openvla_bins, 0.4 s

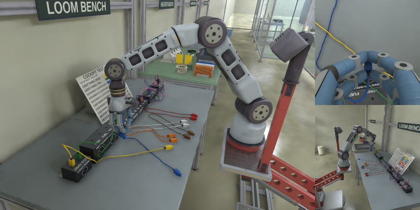R -146 101 907, 5 94 34, -44 33 -84, 0, tips 18 -5 146, 18 5 146, -18 10 147, -18 -8 147. Base. Camera 679, 4 -90 -44

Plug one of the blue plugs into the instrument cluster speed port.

68 111 145 157 96 166 0 128 128 128 128 128 128 128 128 128 128 128 128 128 128 128
